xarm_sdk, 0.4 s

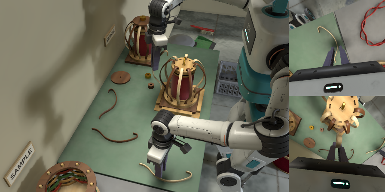R 500 48 229, 4 1 -100, -37 93 0, 11. L 434 441 58, 0 0 -100, 33 94 0, 21. Base. Camera 412 1019 958, 10 -73 -68, -99 -13 -1
right.set_servo_cartesian([499.6, 48.3, 228.6, -179.8, 2.3, -158.3])
right.set_gripper_position(76)
left.set_servo_cartesian([434.2, 440.6, 58.2, 179.9, 0.1, 160.5])
left.set_gripper_position(141)
base.move(0.0, 0.0, 0.0)

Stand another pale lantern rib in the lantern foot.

right.set_servo_cartesian([503.0, 50.3, 187.2, -180.1, 2.9, -158.3])
right.set_gripper_position(3)
left.set_servo_cartesian([434.1, 440.5, 58.3, 179.9, 0.0, 160.5])
base.move(-0.1, 0.0, 0.0)
